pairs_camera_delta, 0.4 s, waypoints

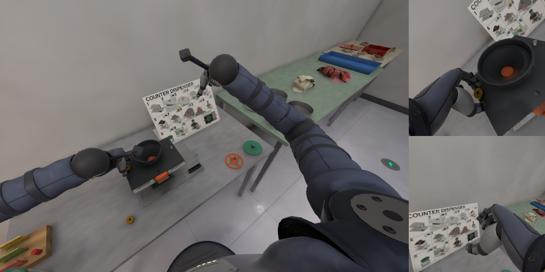R -12 -195 569, -36 34 87, 22 -88 43, 43, tips 15 7 124, 15 87 125, 6 44 74, -10 40 66, -22 39 59. L -302 125 556, 0 69 73, 42 66 -62, 38, tips 15 -20 124, 24 -73 126, 7 -73 126, -10 -40 66, -21 -40 59. Base. Head -21 47. Camera 662, 0 -68 -73

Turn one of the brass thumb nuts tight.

R: position x=+0 y=+0 z=+1 rotation rx=+0.0 ry=+0.0 rz=+0.0 grip=-1 thumb thumb_x=-1 thumb_y=+0 thumb_z=+0 index index_x=+0 index_y=+0 index_z=+0 middle middle_x=+0 middle_y=+0 middle_z=-1 ring ring_x=+0 ring_y=+0 ring_z=+0 little little_x=+0 little_y=+0 little_z=+0 | L: position x=+1 y=-2 z=+0 rotation rx=+0.1 ry=-14.9 rz=-14.9 grip=-1 thumb thumb_x=+0 thumb_y=+0 thumb_z=+0 index index_x=-1 index_y=+0 index_z=+0 middle middle_x=+0 middle_y=+0 middle_z=+0 ring ring_x=+0 ring_y=+0 ring_z=+0 little little_x=-1 little_y=+0 little_z=+0 | base forward=+0 left=+0 turn_left=+0.0
